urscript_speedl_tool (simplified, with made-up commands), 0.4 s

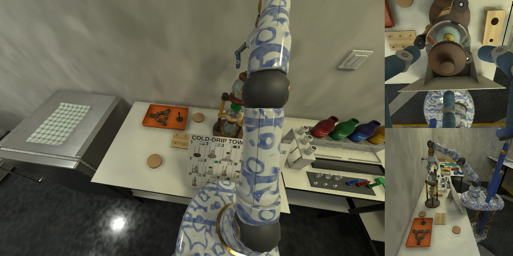R 230 327 542, -1 100 0, 76 1 -65, 80, tips 0 -48 147, 42 24 147, -41 24 146. Base. Head 8 53. Camera 774, 0 80 60, 100 0 0

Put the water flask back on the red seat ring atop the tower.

speedl(in_tool([-0.066, 0.042, -0.041, 0.00, 0.00, 0.00]), a=5)
rq_move(96)
set_thumb([0.000, -0.016, 0.000])
set_index([0.012, 0.005, 0.000])
set_middle([-0.012, 0.007, 0.000])
set_base([0.000, 0.000, 0.000])
set_head([0.00, 0.00])
